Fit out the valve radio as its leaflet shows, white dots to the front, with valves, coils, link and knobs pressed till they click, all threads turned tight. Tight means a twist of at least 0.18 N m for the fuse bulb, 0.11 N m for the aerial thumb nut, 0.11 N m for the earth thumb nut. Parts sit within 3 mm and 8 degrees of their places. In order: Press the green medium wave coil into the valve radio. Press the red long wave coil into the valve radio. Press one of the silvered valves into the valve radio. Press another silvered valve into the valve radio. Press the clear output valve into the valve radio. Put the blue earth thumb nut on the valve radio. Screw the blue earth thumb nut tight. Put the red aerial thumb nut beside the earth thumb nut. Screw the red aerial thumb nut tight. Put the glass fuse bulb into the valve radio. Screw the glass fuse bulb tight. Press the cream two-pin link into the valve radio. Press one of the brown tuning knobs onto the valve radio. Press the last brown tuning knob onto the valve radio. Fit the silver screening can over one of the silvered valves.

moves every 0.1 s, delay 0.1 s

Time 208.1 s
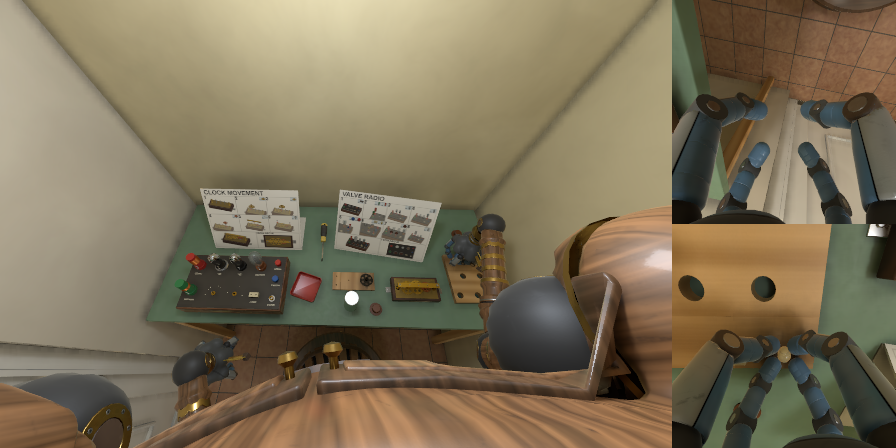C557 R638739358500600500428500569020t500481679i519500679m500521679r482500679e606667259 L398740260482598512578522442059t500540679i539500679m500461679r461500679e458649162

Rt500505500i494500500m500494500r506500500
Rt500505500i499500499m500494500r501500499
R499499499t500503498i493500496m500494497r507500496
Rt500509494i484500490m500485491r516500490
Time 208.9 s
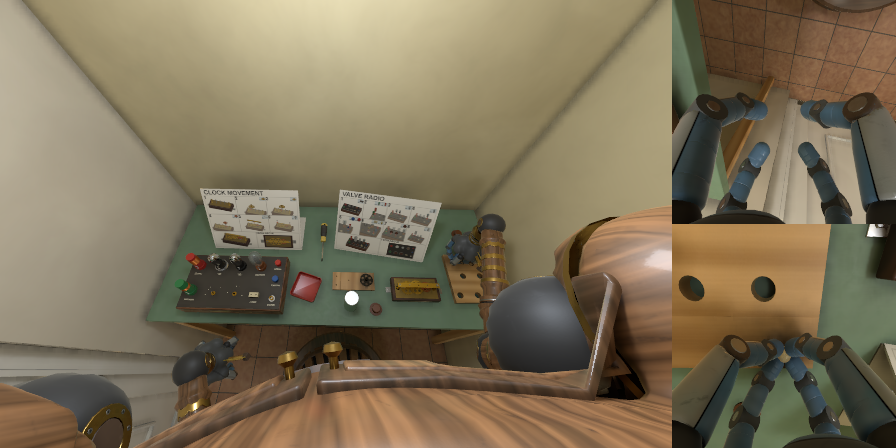C557 R637738358500600500428500569009t500486678i515500679m501515678r486500679e606667259 L398740259482598512578522442059t500540679i539500679m500461679r461500679e458649161

R488457496503491497500i477500486
R479454493505487496500r523500485e501499479
R470463490506486495500e503497471
R465472488506486494500e501497468
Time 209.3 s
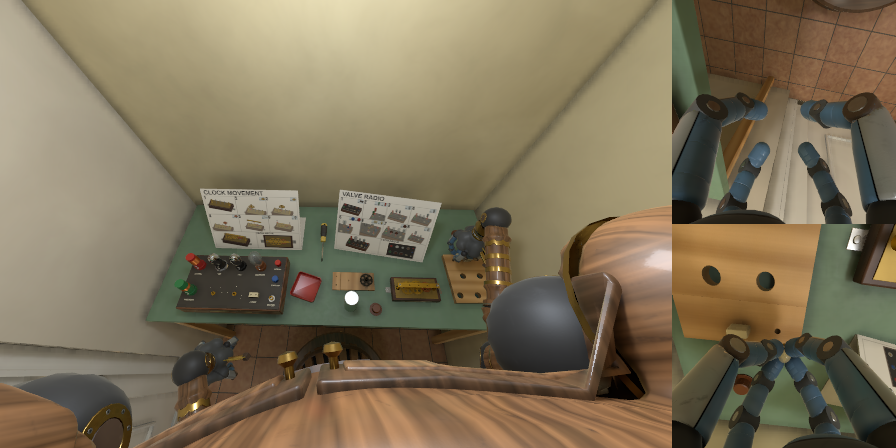C557 R633723357504600505420500561009t500486678i515500679m500515678r486500679e607666253 L398740259482598512578522442059t500540679i539500679m500461679r461500679e458649161

R460478487507485494500e500496466
R455482487508483494500e504493463
R450484484507481494500e510488463
R445487482506479495500e516484467
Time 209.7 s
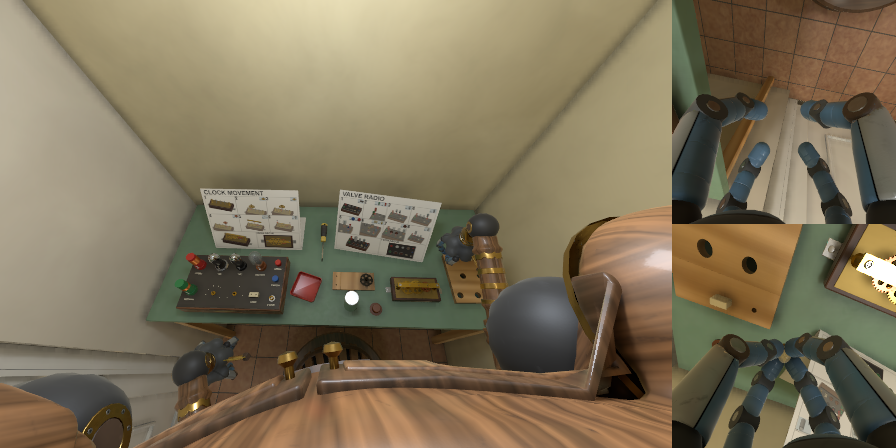C557 R616712352512598519409503541009t500486678i515500679m500515678r486500679e608664237 L398740260482598512578522442059t500540679i539500679m500461679r461500679e458649162

R442490482504478496500e519483476
R442492482501477497500
R442494482499475498500
R443496482498474499500
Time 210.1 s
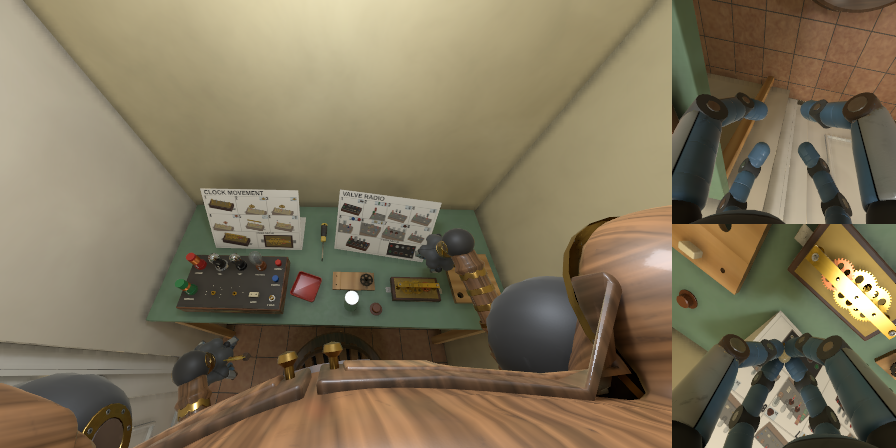C557 R592707345512595529401509510009t500486678i515500679m500515678r486500679e615657227 L398740260482598512578522442059t500540679i539500679m500461679r461500679e458649162

R443498481498474499500
R443499480498474499500
R444500480498474499500
R445501480498474499500
